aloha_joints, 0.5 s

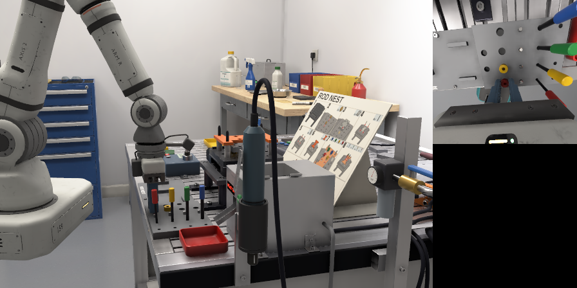R joints 1 13 141 0 26 -21, 385 -4 831, 0 0 -100, 34 -94 0, 17. Torso joints 419. Camera 627 -976 1190, -9 97 -21, 100 9 -1
[0.014, 0.229, 2.458, 0.008, 0.452, -0.364, 0.16, 0.419]

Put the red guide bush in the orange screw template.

[-0.006, 0.112, 2.399, 0.006, 0.628, -0.341, 0.00, 0.419]
